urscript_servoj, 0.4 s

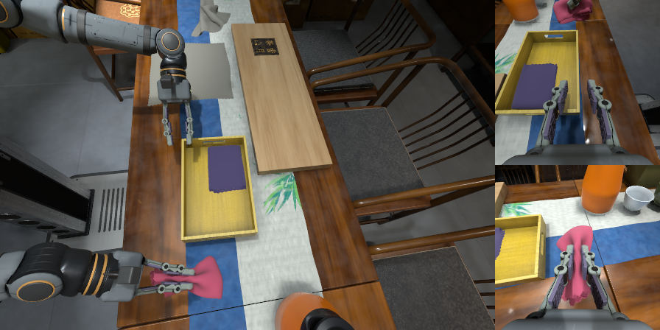R joints -24 22 97 -14 -21 -138, 465 -366 98, 80 -17 -57, -21 -98 0, 11. L joints 13 -6 62 49 -81 79, 466 -24 98, -3 -82 -58, -100 3 0, 36. Torso joints 849. Camera 556 -377 637, 13 42 -90, 99 -15 8
servoj([-0.4272, 0.3868, 1.6879, -0.2441, -0.3692, -2.4121]) # right
rq_move(227) # right
servoj([0.2312, -0.1127, 1.0857, 0.8631, -1.4119, 1.3751]) # left
rq_move(169) # left
set_torso([0.849])

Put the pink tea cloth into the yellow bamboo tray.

servoj([-0.3352, 0.1790, 1.6943, -0.2286, -0.4650, -2.6418]) # right
rq_move(240) # right
servoj([0.2320, -0.1125, 1.0841, 0.8637, -1.4117, 1.3746]) # left
